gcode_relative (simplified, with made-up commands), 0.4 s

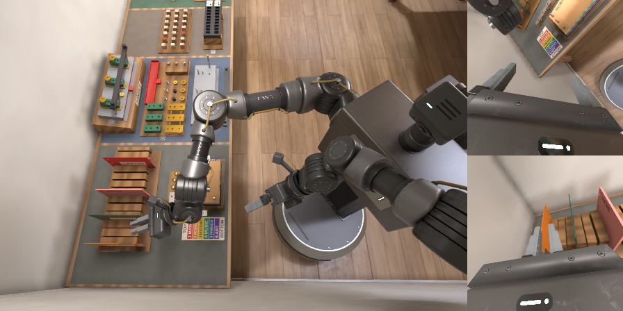R 801 -262 187, 89 -29 -35, -37 -91 -18, 15. L 431 -96 285, 59 -19 -78, -79 1 -61, 110. Base. Camera 575 22 1063, -18 -34 -92, -85 53 -3

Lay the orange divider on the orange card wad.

T1 G91 G1 X41.2 Y12.5 Z-26.4 A-7.0 B2.3 C-7.6 S14.7
